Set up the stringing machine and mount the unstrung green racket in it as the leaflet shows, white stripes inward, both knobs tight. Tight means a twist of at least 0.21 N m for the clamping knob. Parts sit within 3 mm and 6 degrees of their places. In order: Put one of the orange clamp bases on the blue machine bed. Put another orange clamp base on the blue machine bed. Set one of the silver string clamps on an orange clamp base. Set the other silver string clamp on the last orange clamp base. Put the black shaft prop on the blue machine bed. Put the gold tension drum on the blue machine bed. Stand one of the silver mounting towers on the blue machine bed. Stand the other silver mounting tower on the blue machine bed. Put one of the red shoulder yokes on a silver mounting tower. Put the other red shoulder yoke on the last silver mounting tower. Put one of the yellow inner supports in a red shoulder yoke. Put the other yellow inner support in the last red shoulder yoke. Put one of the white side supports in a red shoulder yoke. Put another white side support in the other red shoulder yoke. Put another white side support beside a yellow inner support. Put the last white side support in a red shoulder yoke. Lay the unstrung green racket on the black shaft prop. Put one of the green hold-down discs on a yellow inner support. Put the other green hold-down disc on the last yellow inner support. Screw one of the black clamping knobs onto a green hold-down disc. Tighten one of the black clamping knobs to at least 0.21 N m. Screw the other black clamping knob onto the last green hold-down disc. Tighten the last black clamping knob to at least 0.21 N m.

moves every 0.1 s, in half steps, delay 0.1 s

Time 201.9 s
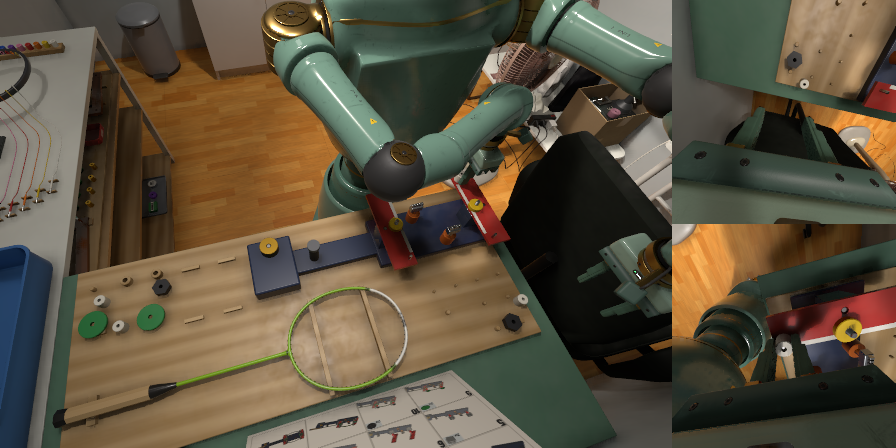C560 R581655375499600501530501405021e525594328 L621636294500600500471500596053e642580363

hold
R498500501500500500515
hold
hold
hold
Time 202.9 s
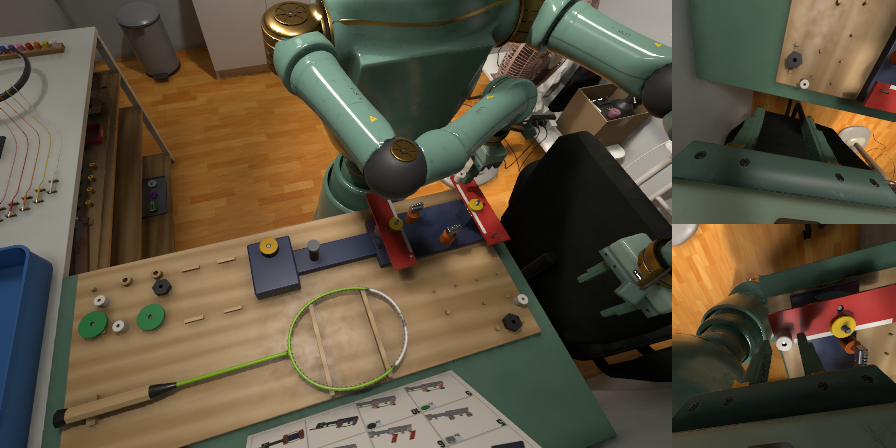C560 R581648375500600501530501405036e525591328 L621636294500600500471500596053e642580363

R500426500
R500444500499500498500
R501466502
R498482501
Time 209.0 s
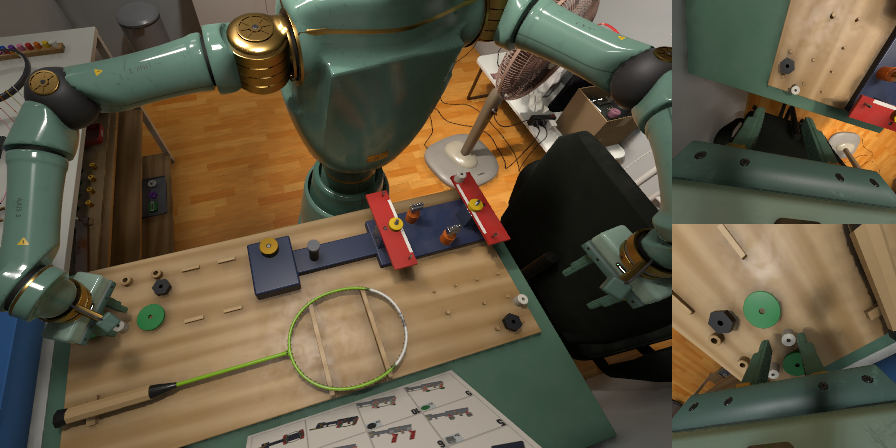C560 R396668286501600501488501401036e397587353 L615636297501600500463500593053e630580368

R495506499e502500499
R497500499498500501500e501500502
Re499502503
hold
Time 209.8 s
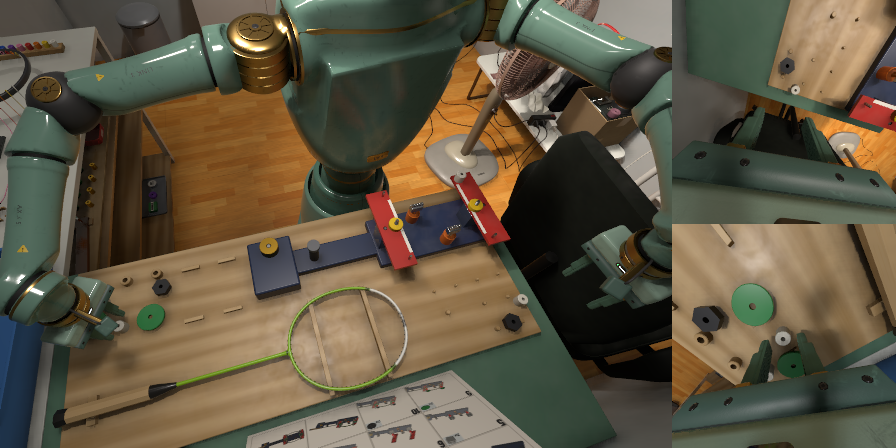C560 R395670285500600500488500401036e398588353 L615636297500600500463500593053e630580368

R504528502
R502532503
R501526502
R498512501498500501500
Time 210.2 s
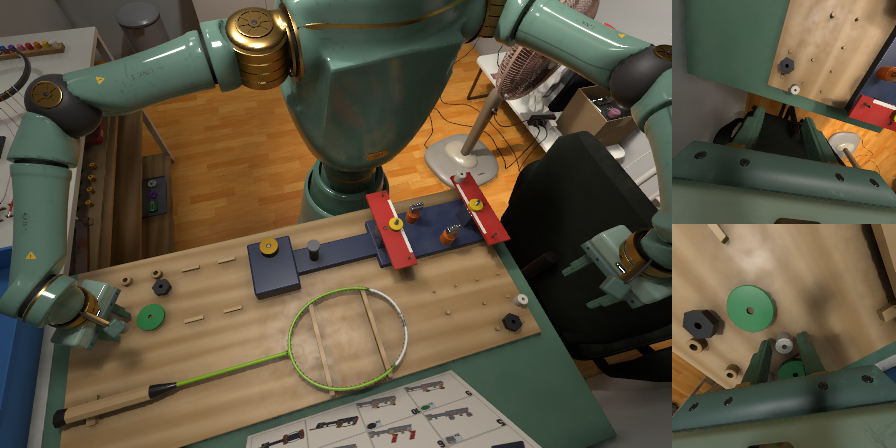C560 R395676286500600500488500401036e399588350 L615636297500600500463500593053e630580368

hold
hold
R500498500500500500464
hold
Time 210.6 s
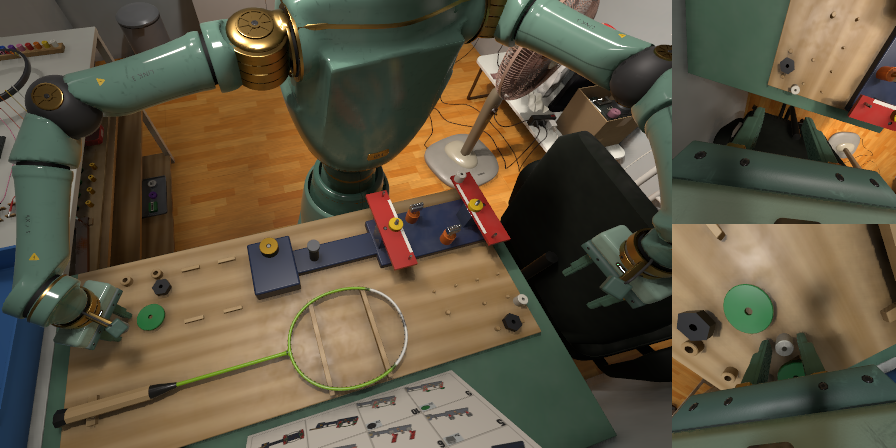C560 R395676286500600500488500401028e399588350 L615636297500600500463500593053e630580368

hold
hold
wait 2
R506476503
R517454506
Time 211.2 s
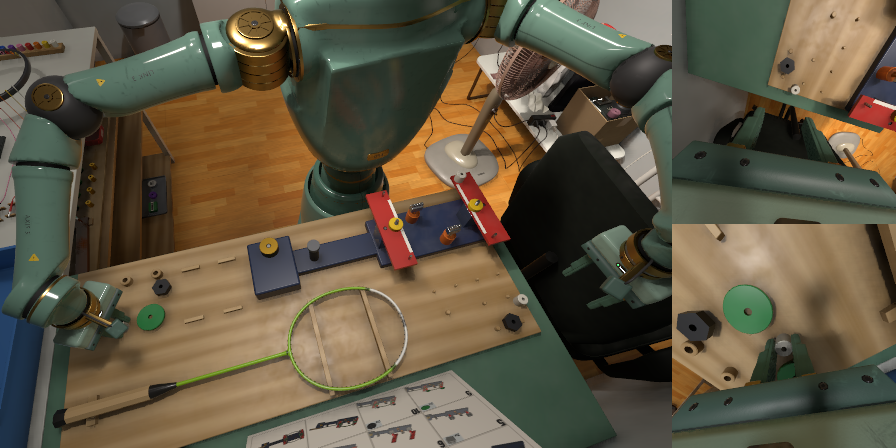C560 R395676286500600500488500401021e398587351 L615636297500600500463500593053e630580368

R551442512500496500500
R587446519502492499500
R612452523502490499500
R622462527502490499500
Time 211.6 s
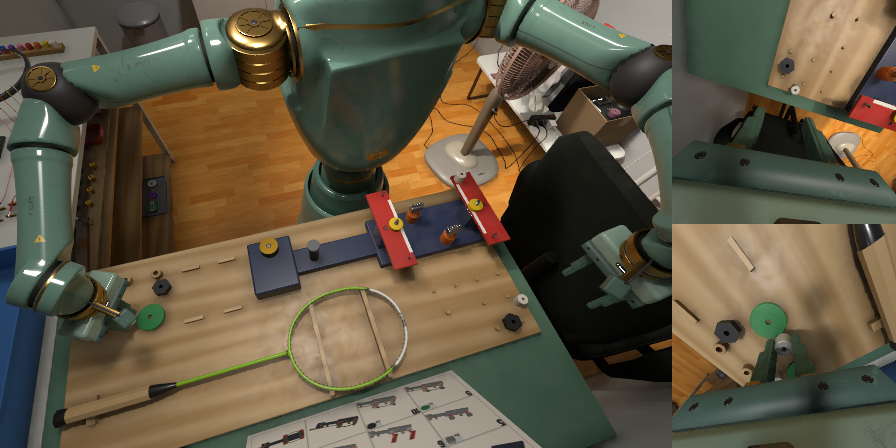C560 R408665288500600499491499400021e396585357 L615636298500600500463500593053e630580368

R627470528502488499500
R629474527502486499500
R630476529502486499500
R630478529501486497500
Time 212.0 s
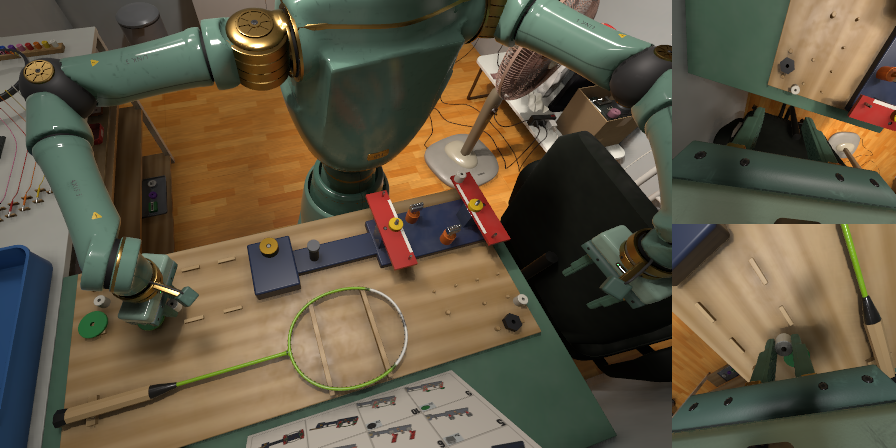C560 R434658295499600499500499400021e397585354 L615636297501600500463500593053e630580368

R630480529501486497500
R629480527502486499500
R630478529502486499500e541502428
R630476529502486499500e552498422
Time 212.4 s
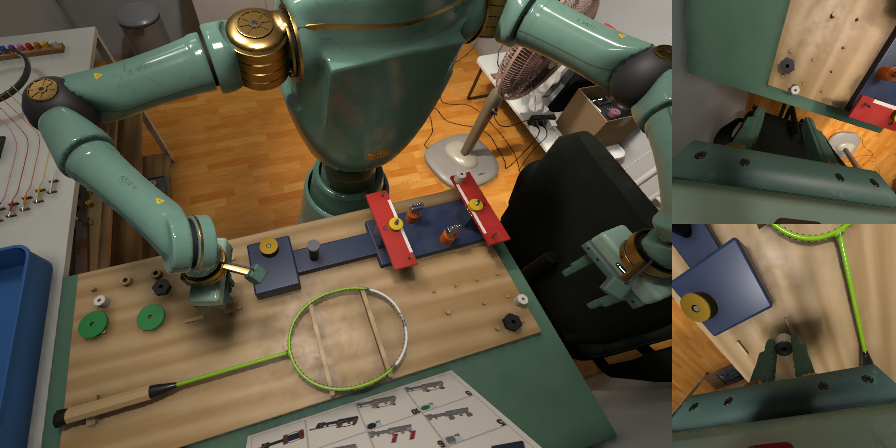C560 R460654301500600499510499401021e404586342 L615636297501600500463500593053e630580368

R629476527501486497500e563494417
R627480528502486499500
R629478527500484500500
R628476530499484498500
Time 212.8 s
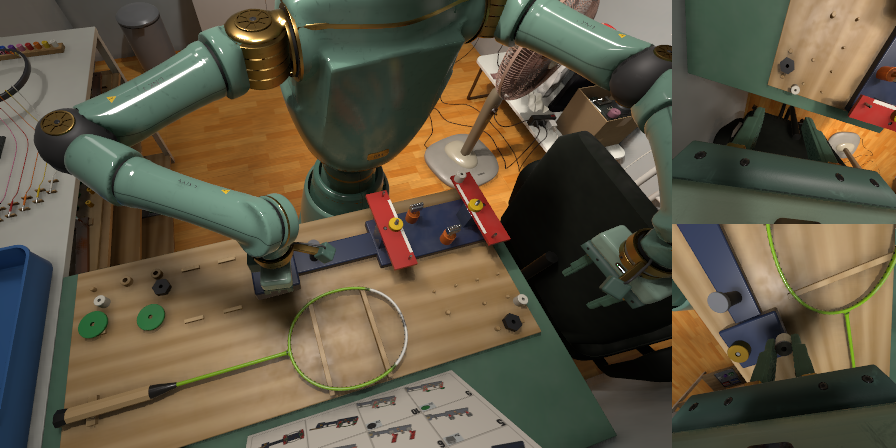C560 R487649307500600500520500402021e420585324 L615636297501600500463500593053e630580368

R627476528501486497500
R627478528501486497500
R629480527501486497500
R629482527499488498500
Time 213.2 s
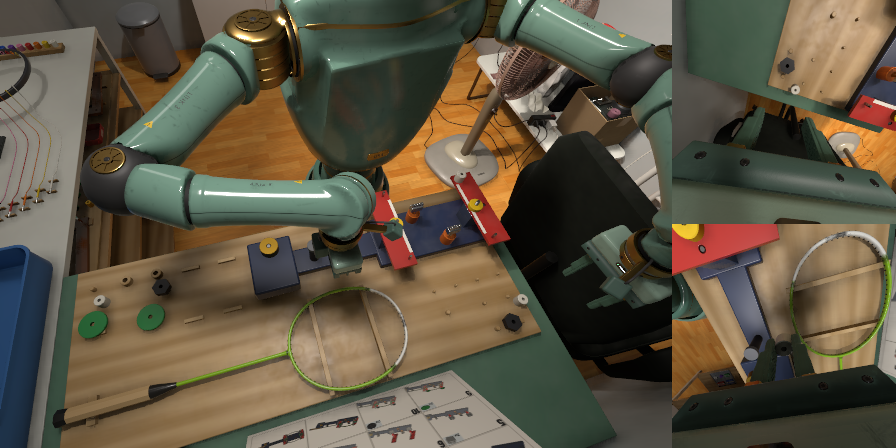C560 R513645314500600500530500405021e443585311 L615636297501600500463500593053e630580368

R629490527499488498500
R623500526499490498500
R594516520499494498500
R561528513499496498500
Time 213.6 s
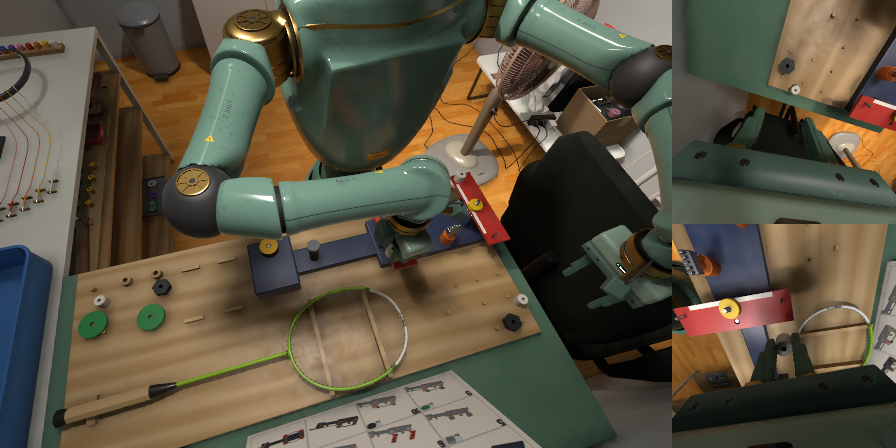C560 R539644320500600500538500407021e469585306 L616636297500600500463500593053e630580368

R532524507
R515514503
hold
hold
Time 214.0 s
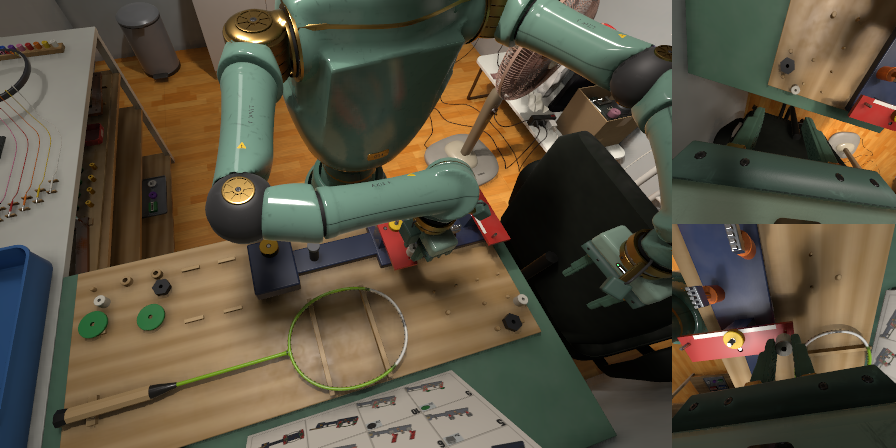C560 R545648321501600500539500408021e473588307 L616636297500600500463500593053e630580368

hold
hold
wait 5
R500504500
R499508498501500502500
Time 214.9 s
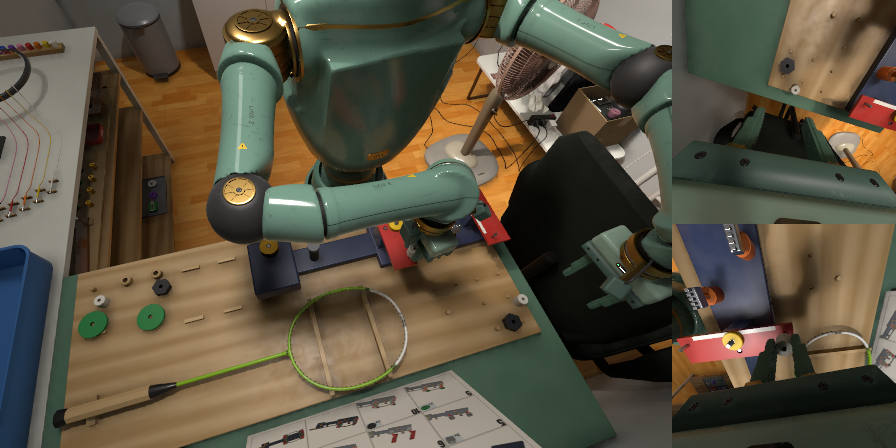C560 R545648321501600500539500408021e473588307 L616636297500600500463500593053e630580368

R499512498
R498512501
R499512503
R499510503
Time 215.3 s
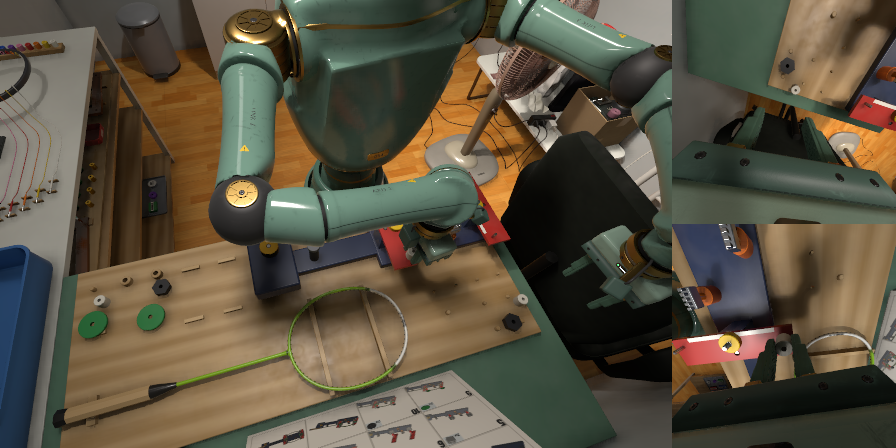C560 R545651321500600501539500408021e473589307 L616636297500600500463500593053e630580368

R500510500
R500510500
R500510500
R499510503
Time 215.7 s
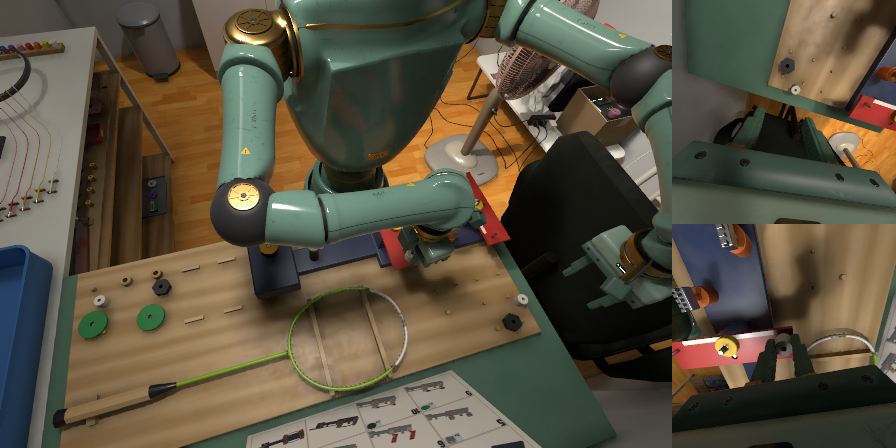C560 R545653321500600500539500408021e474591307 L616636297500600500463500593053e630580368

R499512503
hold
hold
R500500500
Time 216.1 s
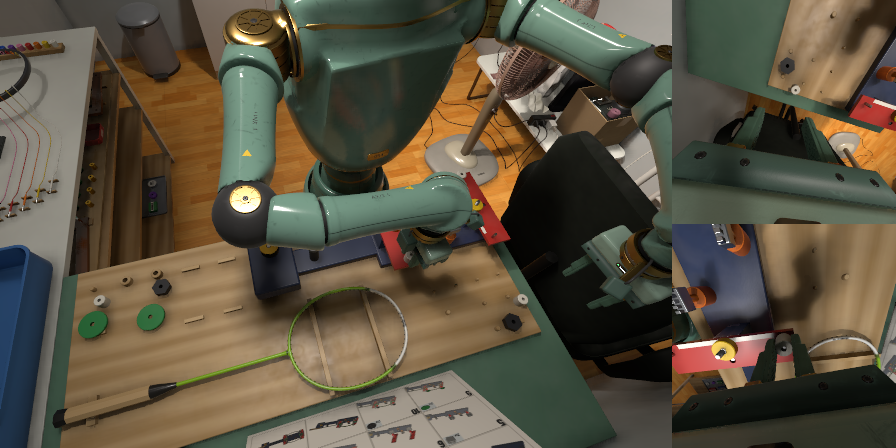C560 R545655321500600501539500408021e474592307 L616636297500600500463500593053e630580368

hold
hold
hold
hold
Le497478499
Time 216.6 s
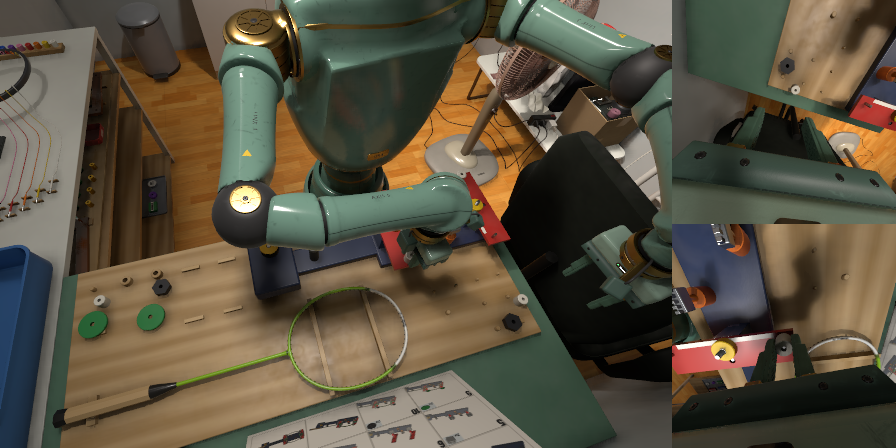C560 R545655321500600501539500408021e474592307 L616636297500600500463500593053e630580368

Le493460500
Le489454497
Le487456498
Le484456496
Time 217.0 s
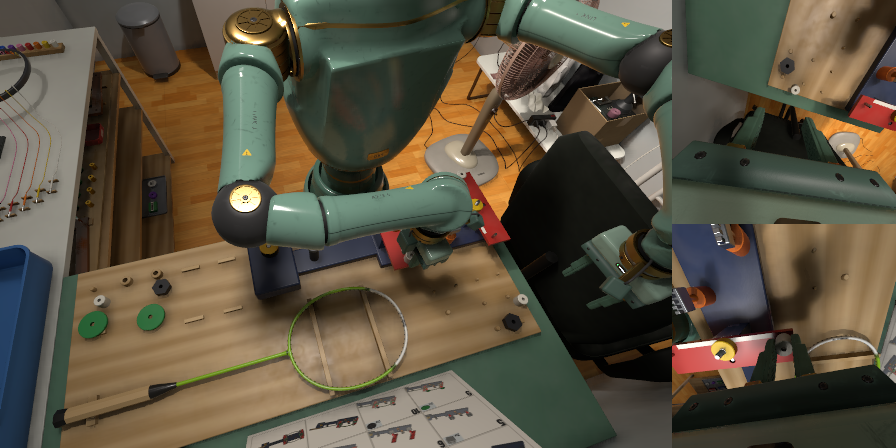C560 R545655321500600501539500408021e474592307 L615636297500600500463500593053e628571368

L501498502e482458497
Le479460496
L501498502e479466496
hold
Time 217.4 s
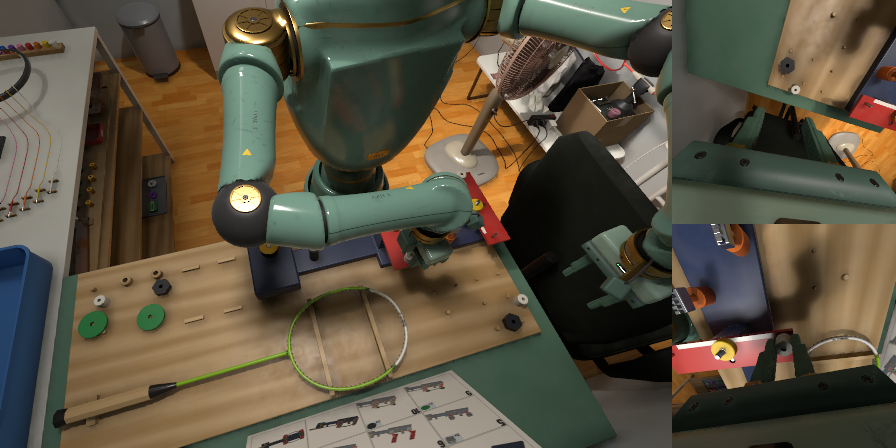C560 R545655321500600501539500408021e474592307 L615636298500600500463500593053e624563367

L500498500
hold
hold
hold
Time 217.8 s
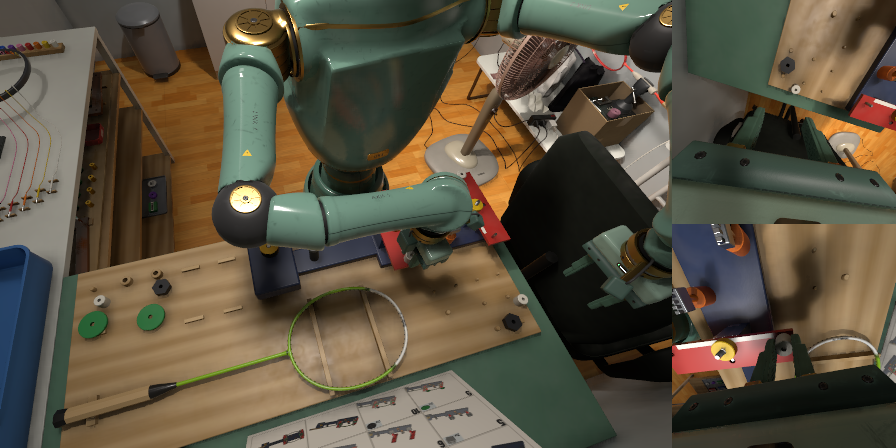C560 R545655321500600501539500408021e474592307 L616636297500600500463500593053e623562367

R498500501500500500515
R498500501500500500514
hold
hold
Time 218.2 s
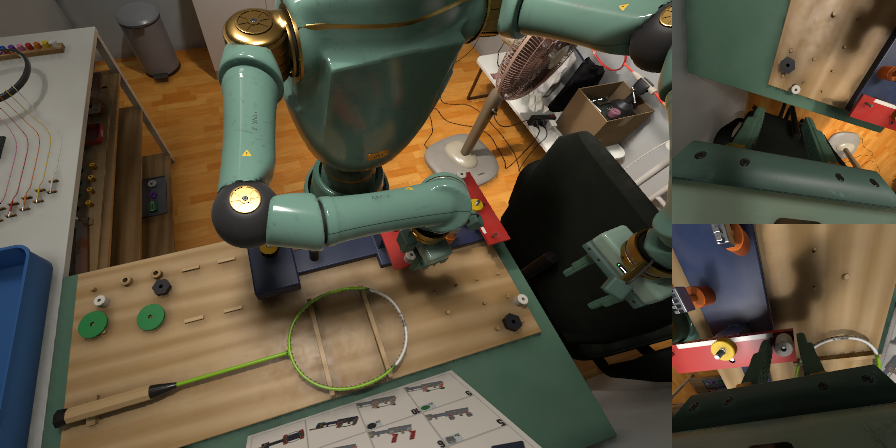C560 R545655321500600501539500408035e473592307 L616636297500600500463500593053e623562367

R500484500 L493502508
R498462501 L483508519500502500500e515500510
R479444500500502500500 L480522525500504500500e523512512
R445440497500506500500 L481542523500506500500e527538507
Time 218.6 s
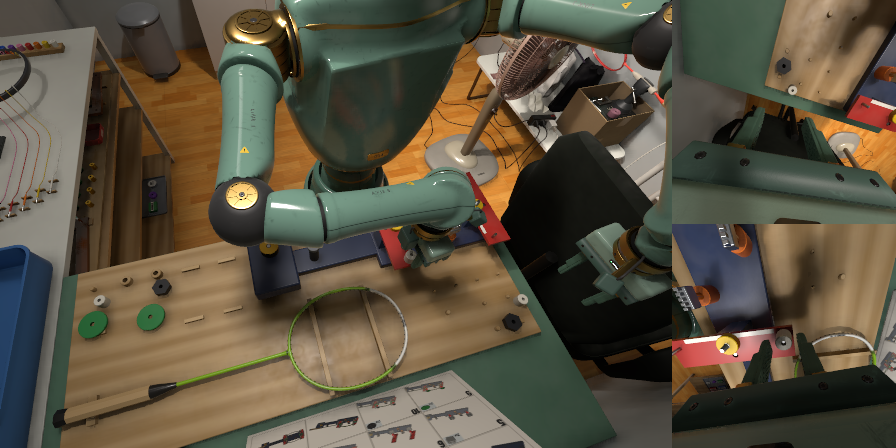C560 R543648321500600500538500408035e472588307 L613638300500600500464500593053e626563369

R412446491500510500500 L487562517500510500486e522548501
R386460487500516500500 L491582512500512500500e513556495
R374472485500520500500 L493590508500514500500e504554491
R367480486501522502500 L494592506500514500500
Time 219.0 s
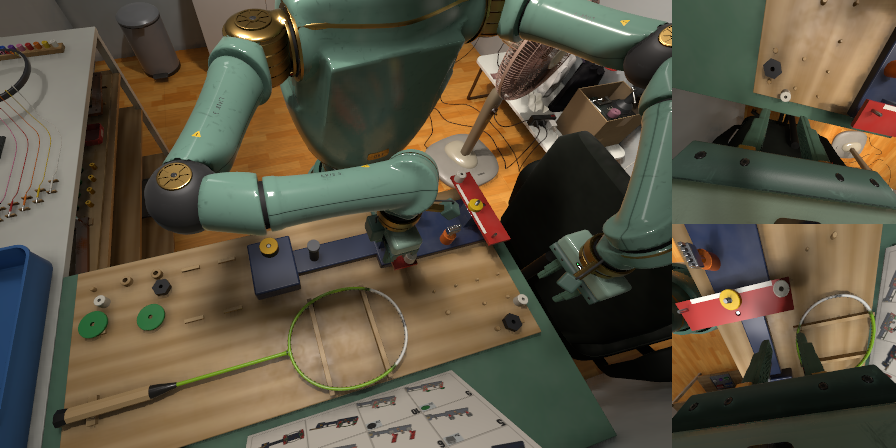C560 R522640317501600500528499404035e449583309 L611654303500600500472500596039e629574368

R366484487501524502500 L498582504500512500500
R366486487501524502500 L499568503500510500500
R367488486501524502500 L499546503
R367488486501526502500 L500526500497502499500
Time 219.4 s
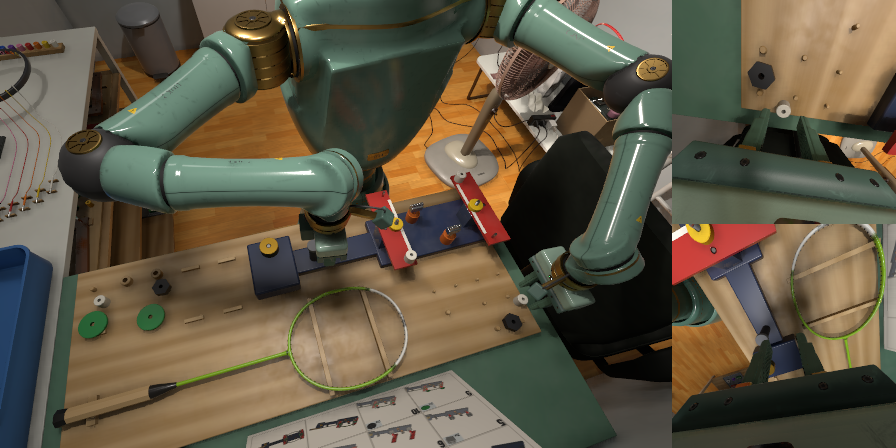C560 R495637314501600500512500401035e422582322 L611669304500600501479499598039e628584366

R367488486501526502500 L500510500
R366488487501526502500
R367488486501526502500
R367490486501526502500
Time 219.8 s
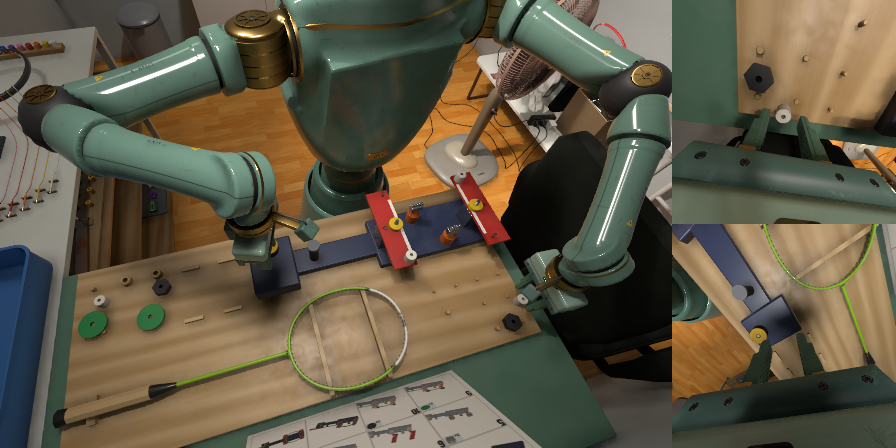C560 R468634310501600500493500400035e402583344 L611670303501600500479500598039e628584366

R367490486501526502500
R365488485501526502500
R365488485499526503500
R366488484499526503500e481506564
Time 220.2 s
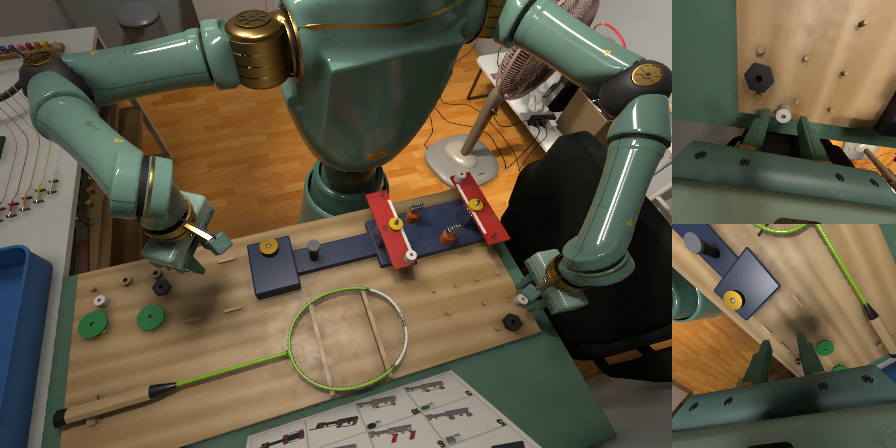C560 R441632306501600500475500403035e394584363 L611670303501600500479500598039e628584366

R366488484501526502500e487506554
R367490486501526502500e492500542
R366492487499524503500e495498531
R365492485499524503500e497496515
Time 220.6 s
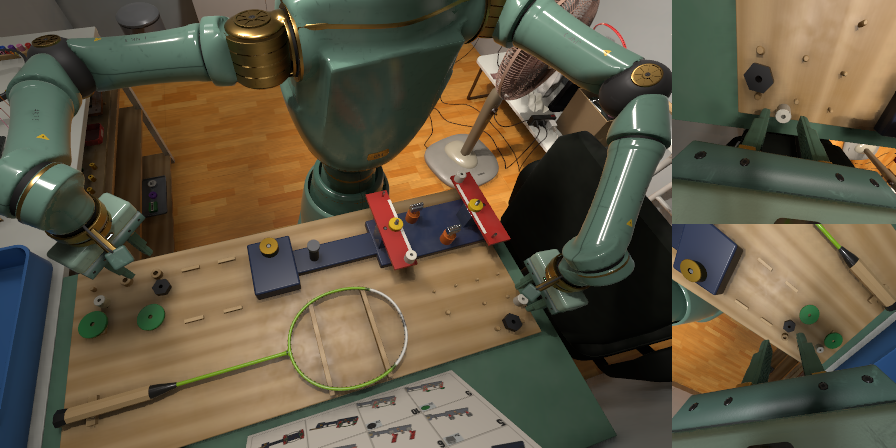C560 R413630303501600500458500409035e392585372 L611670303501600500479500598039e628584366

R365496485499522503500e499496503
R367504486499520503500
R387518489499516503500
R419530491499510503500
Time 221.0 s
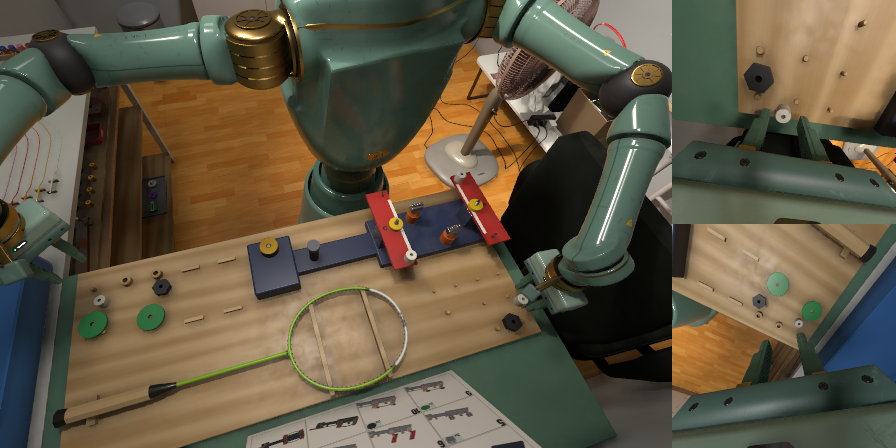C560 R388630299501600500446501416035e392584372 L611670303501600500479500598039e628584366

R449532495499506503500
R473520497
R488508500
hold
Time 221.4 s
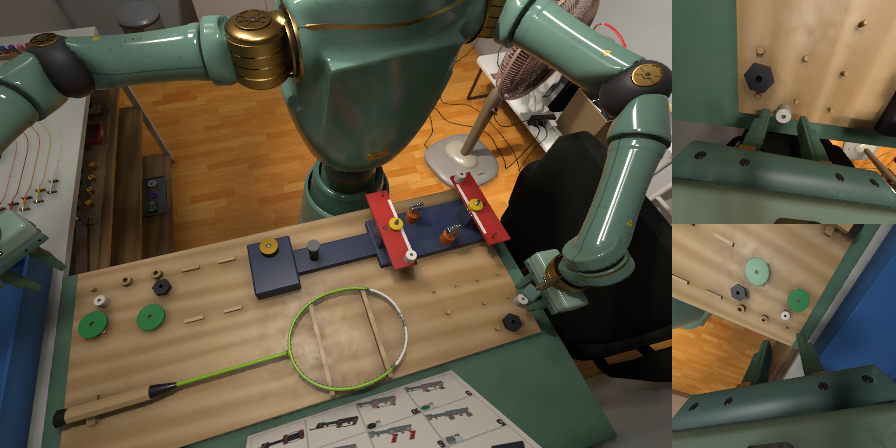C560 R381635298501600500444500417035e392584370 L611670303501600500479500598039e628584366

R498500501
hold
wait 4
L503516501
L503530501
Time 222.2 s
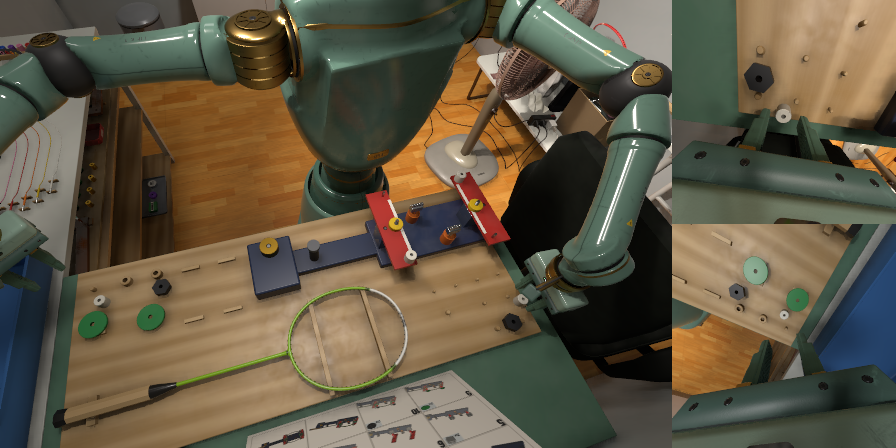C560 R381635298500600500444500417035e392584370 L611670303501600500479500598039e628585366

L503534501
L500524500
L498514501
hold
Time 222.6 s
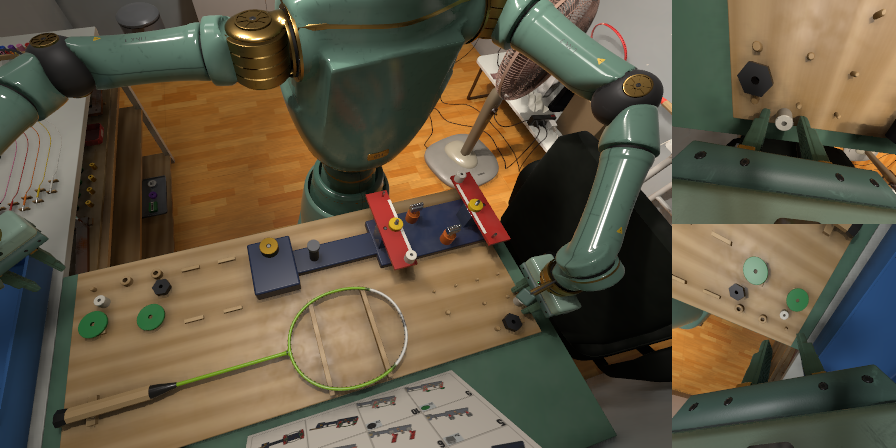C560 R381635298500600500444500417035e392584370 L611676303501600500479500598039e627589366

hold
L500498500500500500461
hold
hold
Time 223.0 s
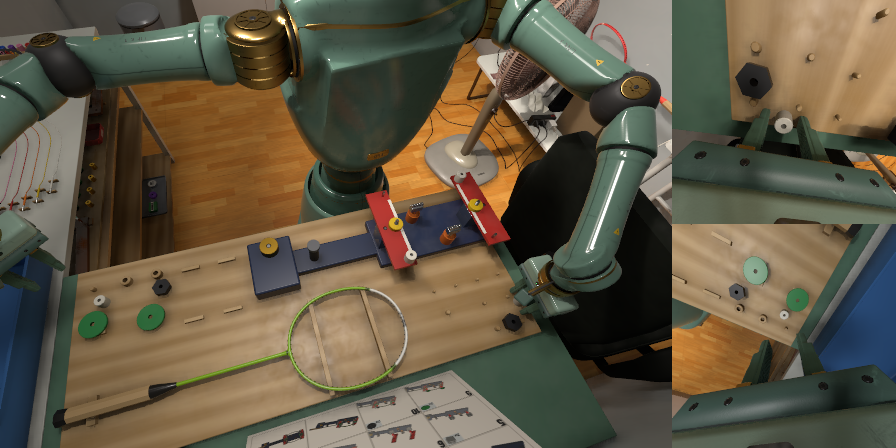C560 R381635298500600500444500417035e392584370 L611677303501600500479500598021e626589366

hold
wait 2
L501478502e502482499
L500456504500498500500e506464503
L493432516500496500500
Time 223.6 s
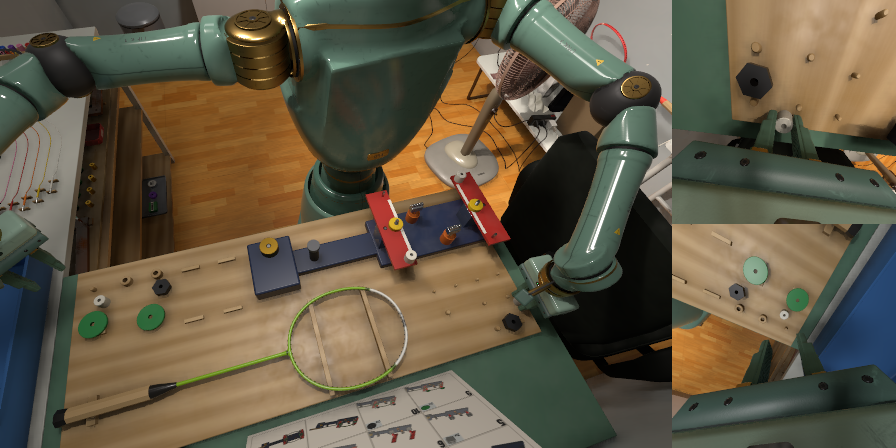C560 R381635298500600500444500417035e392584370 L611674303501600500479500598021e627585366

L481422532502492499500
L472422548502490499500
L466430561502490499500
L460440571501488502500e521432532
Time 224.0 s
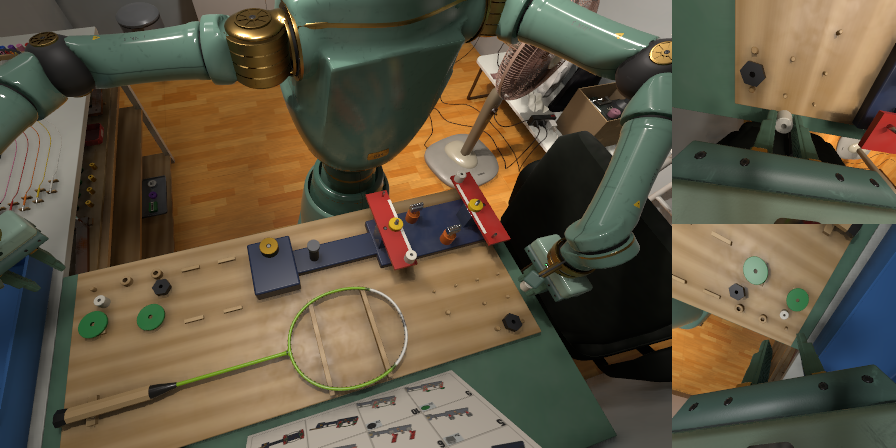C560 R381635298500600500444500417035e392584370 L607659310502600499473501596021e633572372

L458448575501488502500
L455456579503488501500
L456464576503490501500
L466484561503494501500
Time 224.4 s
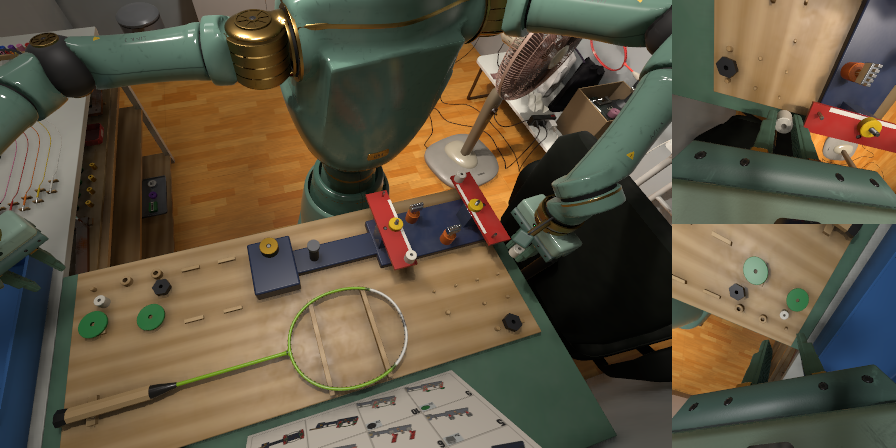C560 R381635298500600500444500417035e392584370 L597648325501600499465501594021e635560378

L478500542503496501500
L488506523
L493504511
hold
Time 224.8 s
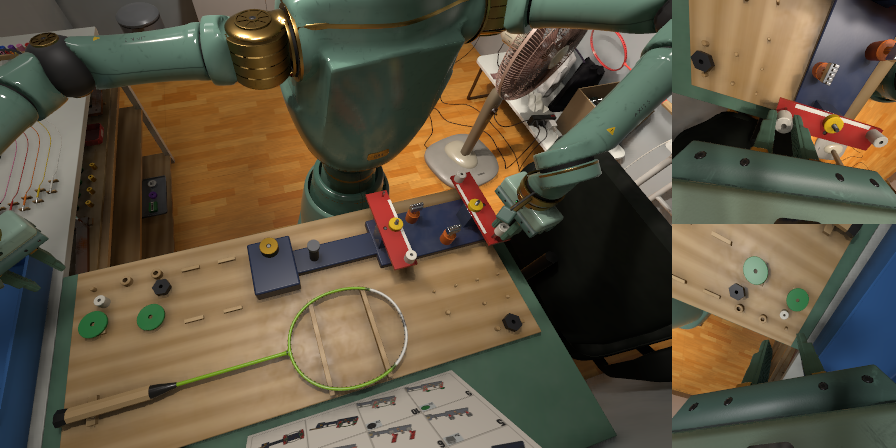C560 R381635298500600500444500417035e392584370 L593648333501600500463500593021e636558379

hold
hold
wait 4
L501502502
L503506501498500501500
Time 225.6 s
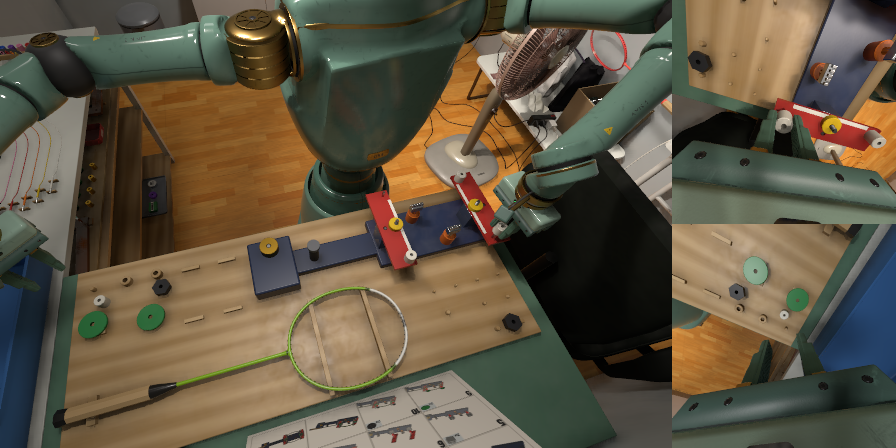C560 R381635298500600500444500417035e392584370 L593648333501600500463500593021e636559379

L503510501499500503500
L501510502
L501510502
L501510502
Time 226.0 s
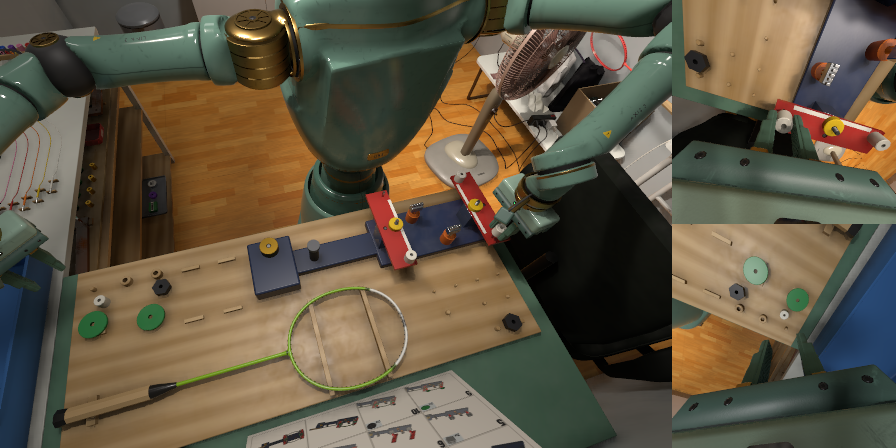C560 R381635298500600500444500417035e392584370 L593650333500600500463500593021e636560379

L500512500
L498512501
L498512501
L500510500
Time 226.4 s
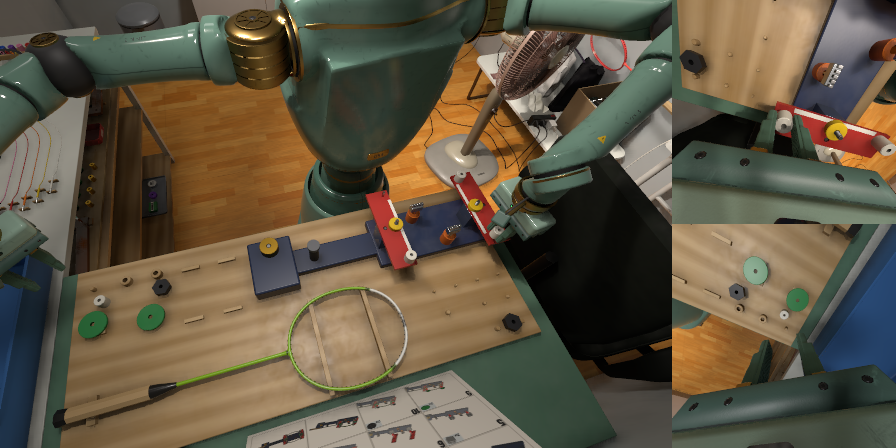C560 R381635298500600500444500417035e392584370 L593653333500600500463500593021e636562378

L500510500
L498510501
hold
hold
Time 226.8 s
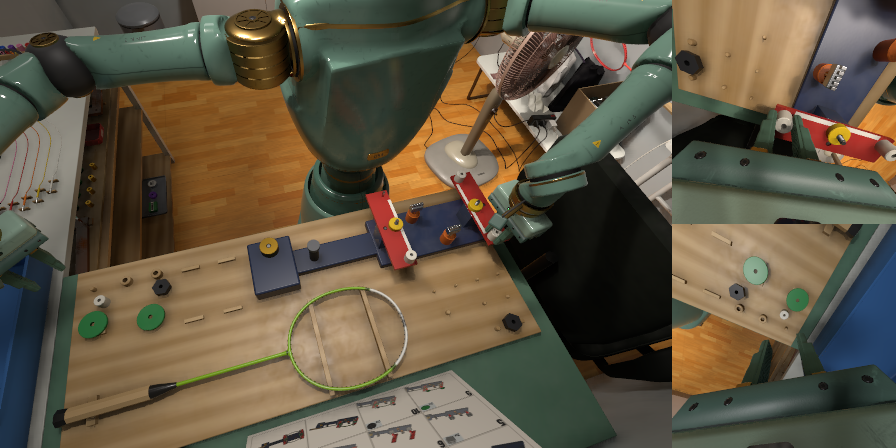C560 R381635298500600500444500417035e392584370 L593655333500600500463500593021e636563378

hold
L501500502498500501514
hold
hold
hold
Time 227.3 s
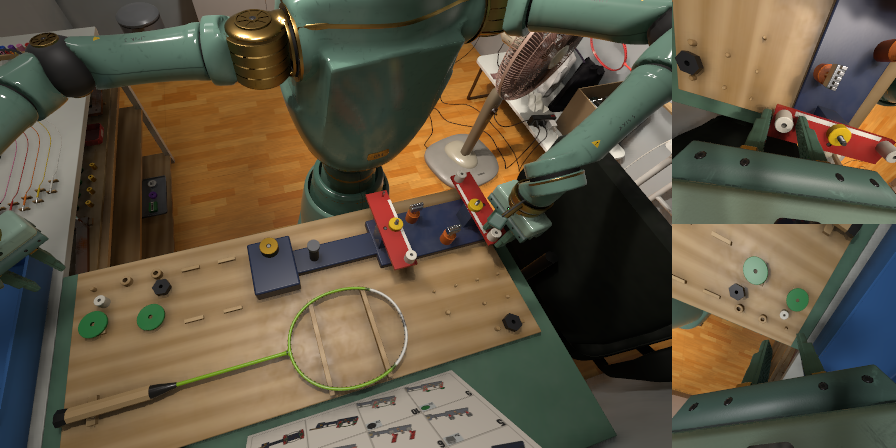C560 R381635298500600500444500417035e392584370 L593655333500600499463501593035e637563378

R501504502500504500500 L500494500
R501522502500514500500 L500474500502500499500
R501542502500528500500 L502454496
R499558503500548500500e499520503 L515440478
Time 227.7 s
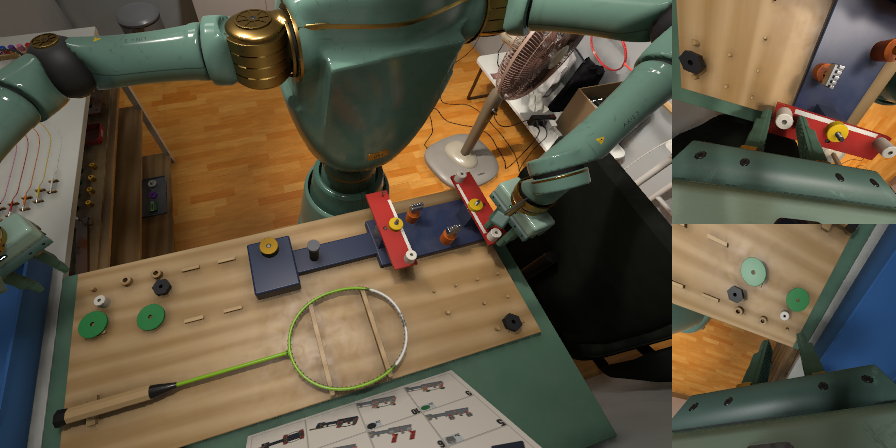C560 R381640298500600500436500424035e392585370 L593650333500600500463500593035e636561379

R501568502500562500500e500522500 L531438457
R501572502500572500500e500520496 L544440440
R501572502501574502500e501518495 L549448433e497494499
R500570500501572502500e502518492 L550456427501500497500e488502484
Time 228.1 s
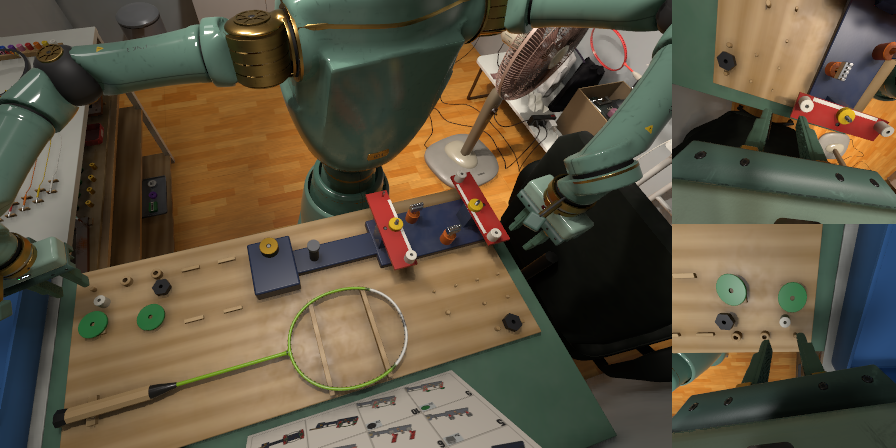C560 R381655299500600500407500463035e392589370 L601638322500600500463500593035e636558380

R500568500500568500500 L550466430
R500562500498556501500 L538488446
R501550502498540501500 L527504463
R501530502498522501500 L515508482
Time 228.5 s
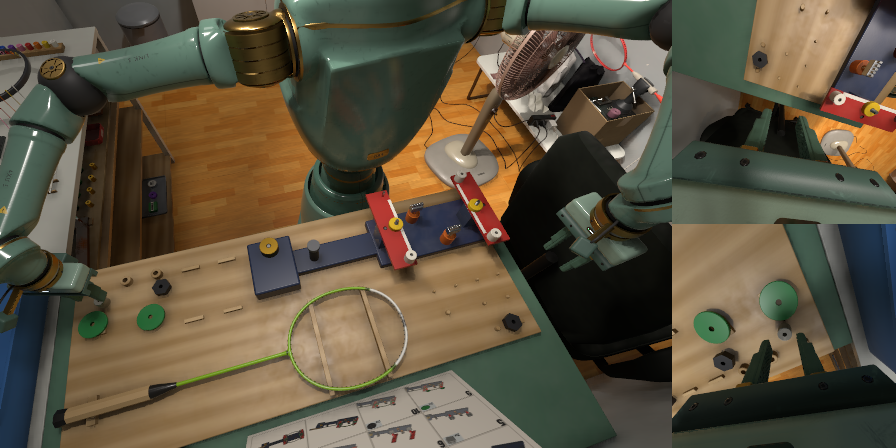C560 R381668298500600500400500503035e393591367 L610635310500600501463499593035e633561375

R499514503500510500500 L507504492
hold
R500500500
hold
hold
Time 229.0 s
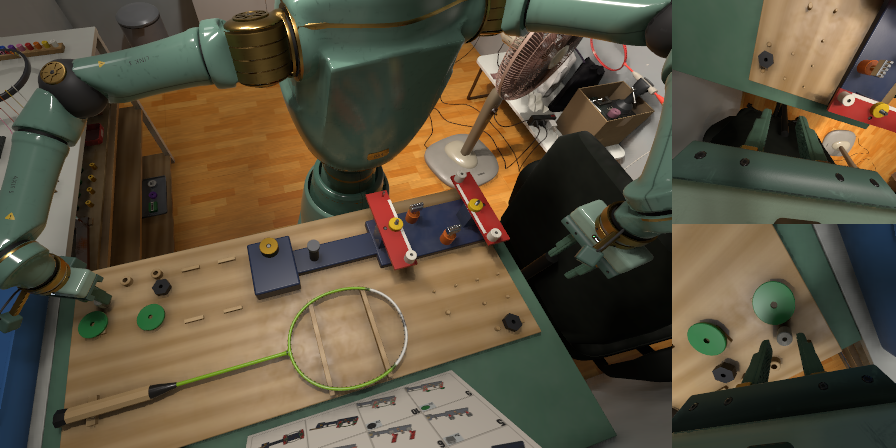C560 R381670298500600500400500507035e393592366 L611635309501600501463500593035e633562375

hold
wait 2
R498514501
R497528502498502501500
R497530502e501492486
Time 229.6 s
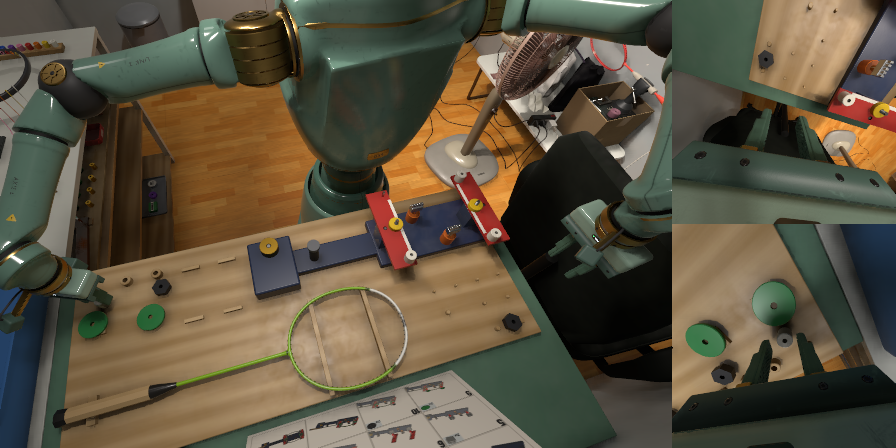C560 R381673299500600500400500508035e394592365 L611635309501600501463500593035e633562375

R498522501
R500512500
hold
hold
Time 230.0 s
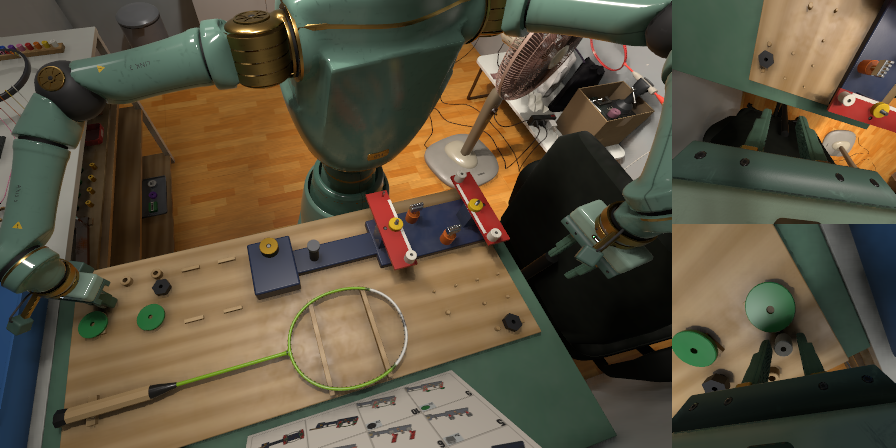C560 R381676298500600500400500508035e394590363 L611635309501600501463500593035e633562375

R501498502500500500465
hold
hold
R498500501
hold
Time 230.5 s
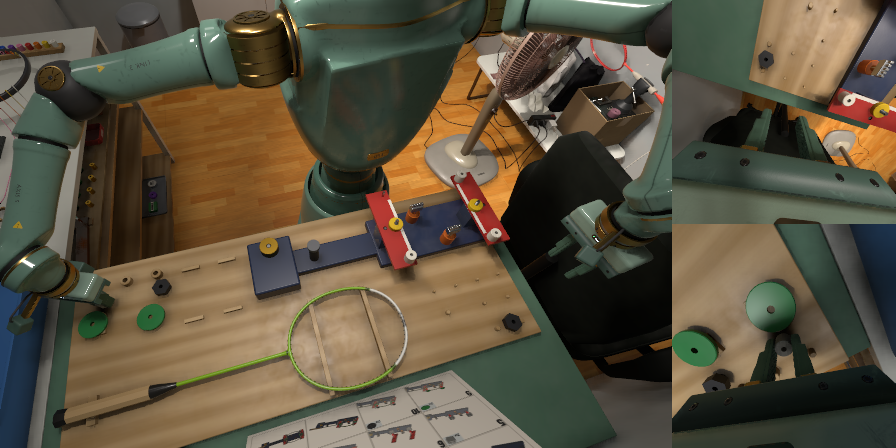C560 R381676299500600500400500508021e394590363 L611635309501600501463500593035e633562375

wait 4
R500500500
hold
hold
R507478500
R520454498500496500500
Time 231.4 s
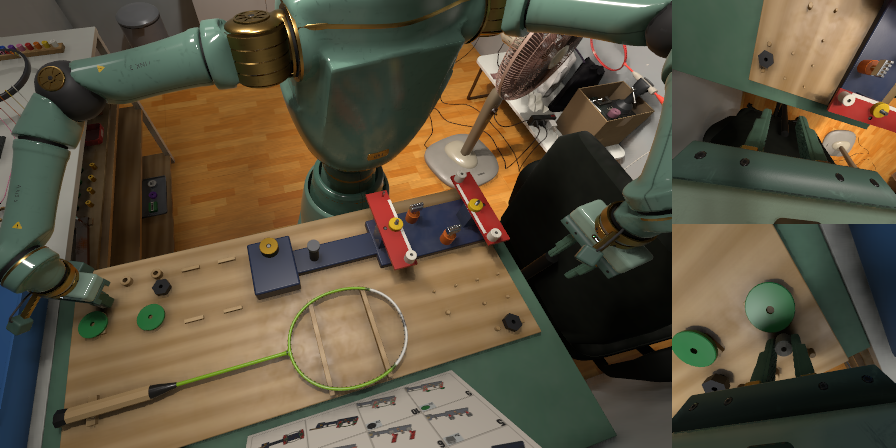C560 R381675298500600500400500508021e394590364 L611635309501600501463500593035e633562375

R556444489500488500500
R593448474502480499500
R617456463502472499500
R626466458502468499500
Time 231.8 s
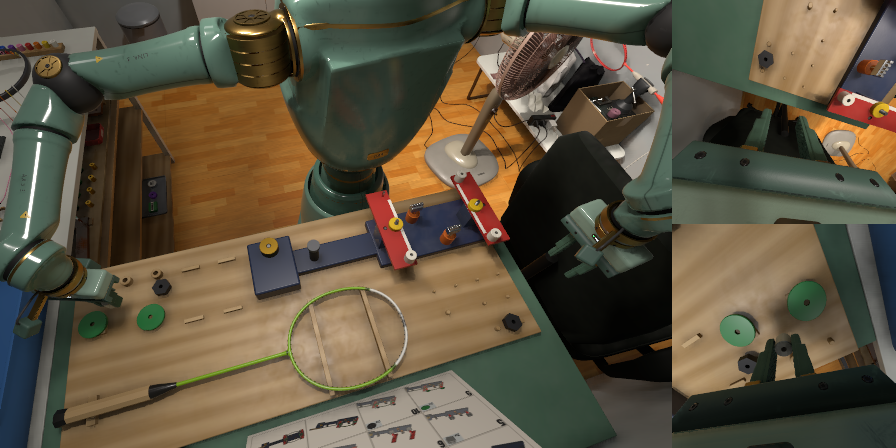C560 R398664294499600500400499495021e394588364 L611635309501600501463500593035e633562375

R630474457499464498500
R633478458501460497500
R632478461501458497500
R633478467500456500500
